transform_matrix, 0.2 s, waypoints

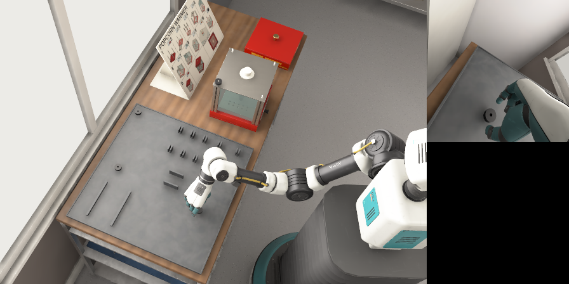R 580 -118 47, 0 0 -100, 53 85 0, 29, tips 15 16 125, 15 77 125, 6 43 74, -10 41 66, -21 39 60. Base. Camera 641 518 1583, -6 -51 -86, -100 -1 8
matrix: -0.846 0.533 0.000 0.580 0.533 0.846 0.004 -0.118 0.002 0.004 -1.000 0.047; gripper: 0.029; thumb: 0.015 0.016 0.125; index: 0.015 0.077 0.125; middle: 0.006 0.043 0.074; ring: -0.010 0.041 0.066; little: -0.021 0.039 0.060
base: 0.000 0.000 0.000

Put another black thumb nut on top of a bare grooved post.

matrix: -0.846 0.534 0.004 0.581 0.534 0.846 0.001 -0.118 -0.002 0.003 -1.000 0.031; middle: 0.006 0.044 0.074; little: -0.021 0.039 0.059
